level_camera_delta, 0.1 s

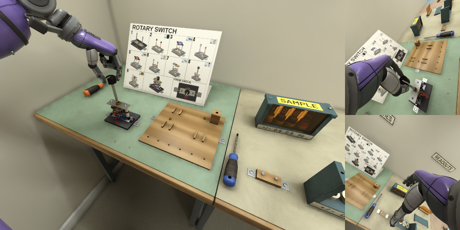R 189 -29 171, 0 100 0, 42 0 91, 96, tips 15 -12 123, 21 106 124, 4 106 125, -13 107 122. L -198 223 423, -2 100 -3, -90 -3 -43, 12, tips 17 -29 124, 17 -67 125, 7 -45 63, -10 -43 56. Base. Head 25 42. Camera 395, 0 67 74, 100 0 0

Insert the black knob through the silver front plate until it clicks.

R500500500 L499503500500494497488t506465484i504535483m500500500r500500500 B500500500
